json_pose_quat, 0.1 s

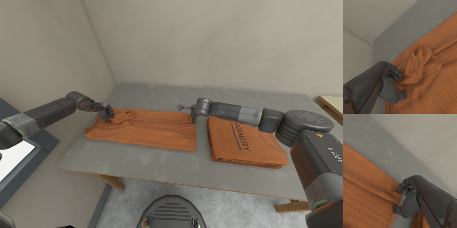R 571 -114 37, 0 0 -100, 100 -7 0, 39, tips 15 20 124, 21 74 125, 4 74 125, -13 73 121, -27 76 109. L 547 408 43, -13 0 -99, -99 3 13, 38, tips 15 -20 124, 21 -73 126, 4 -74 125, -13 -74 122, -28 -76 109. Base. Head 2 44. Camera 97 5 577, 69 2 -73, 4 -100 0
{"right": {"position": [0.571, -0.114, 0.037], "rotation": [0.001, -0.733, -0.680, 0.001], "gripper": 0.039, "thumb": [0.015, 0.020, 0.124], "index": [0.021, 0.074, 0.125], "middle": [0.004, 0.074, 0.125], "ring": [-0.013, 0.073, 0.121], "little": [-0.027, 0.076, 0.109]}, "left": {"position": [0.547, 0.408, 0.043], "rotation": [0.049, 0.693, -0.718, -0.047], "gripper": 0.038, "thumb": [0.015, -0.020, 0.124], "index": [0.021, -0.073, 0.126], "middle": [0.004, -0.074, 0.125], "ring": [-0.013, -0.074, 0.122], "little": [-0.028, -0.076, 0.109]}, "base": [0.000, 0.000, 0.000], "head": [0.035, 0.768]}

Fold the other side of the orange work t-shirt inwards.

{"right": {"position": [0.570, -0.114, 0.040], "gripper": 0.038, "middle": [0.004, 0.073, 0.125], "ring": [-0.012, 0.073, 0.121]}, "left": {"position": [0.546, 0.407, 0.045]}, "head": [0.032, 0.769]}
